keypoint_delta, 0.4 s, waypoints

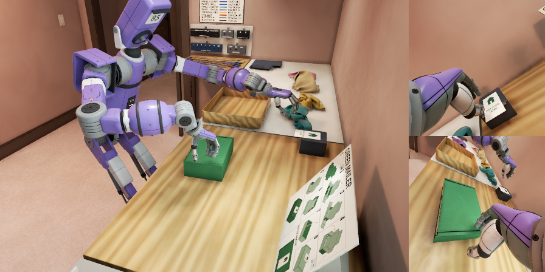R -11 578 950, -5 100 -5, 75 7 66, 50, tips 15 15 125, 21 79 126, 4 79 125, -12 80 122. L 392 524 1243, 45 88 -16, -83 48 30, 22, tips 15 -28 124, 21 -65 126, 4 -66 125, -13 -66 122. Base. Camera 701, 0 46 89, 100 1 0

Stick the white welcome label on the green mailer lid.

R500500500496500497503500503t500500500i500500500m500500500r500500500 L466621514592440467570402475t500500500i500500500m500500500r500499500 B500500500
